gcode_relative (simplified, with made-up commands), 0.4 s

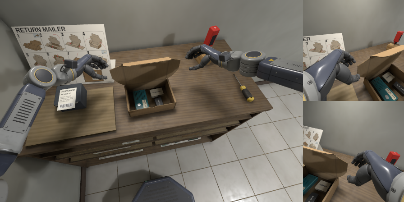R 679 -207 1024, 25 56 -79, 95 1 31, 42, tips 15 18 124, 20 75 125, 4 75 125, -13 76 122, -28 78 109. L 696 177 1020, 8 -63 -77, -97 11 -19, 41, tips 15 -19 125, 21 -75 126, 4 -75 125, -12 -76 122, -27 -77 109. Base. Camera 260 64 1473, 48 -11 -87, -19 -98 2

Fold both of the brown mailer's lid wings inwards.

T1 G91 G1 X5.8 Y-2.7 Z-4.4 A3.4 B5.7 C2.6 S41.4
T2 G91 G1 X0.1 Y0.1 Z0.0 A0.0 B0.0 C0.0 S41.4
